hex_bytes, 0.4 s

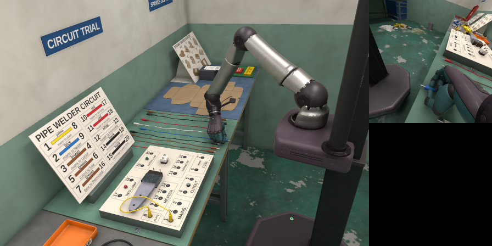R 141 816 1204, 33 94 -11, -32 0 -95, 0, tips 18 35 105, 20 55 107, 6 44 71, -10 40 63, -21 39 57. Base. Camera 1591, -3 50 87, 100 7 0

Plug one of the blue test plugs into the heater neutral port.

844800759800800800FFF7F87D88117F88118168018017C78018067CA8038097DF800800800
